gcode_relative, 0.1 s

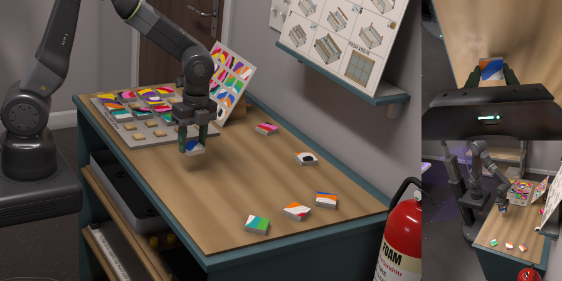R 437 -206 84, 0 0 -100, 99 11 0, 49. Base. Camera -299 -1622 905, 44 78 -45, 89 -45 7

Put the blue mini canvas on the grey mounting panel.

G91 G1 X-0.4 Y20.9 Z0.1 A0.2 B-0.2 C7.1 S40.0
